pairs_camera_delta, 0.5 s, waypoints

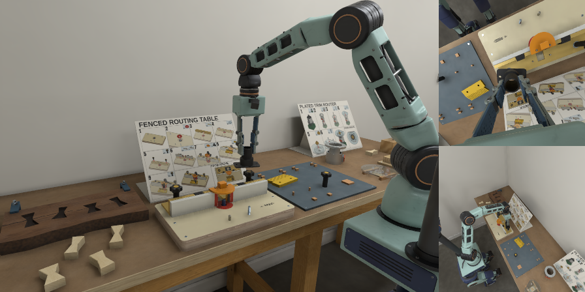R 96 7 1028, -1 96 28, -92 10 -39, 35. Base. Camera 474, 2 -96 -28

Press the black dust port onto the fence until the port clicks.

position x=-97 y=+29 z=-57 rotation rx=+0.1 ry=-18.1 rz=-5.1 grip=-34 | base forward=+0 left=+0 turn_left=+0.0
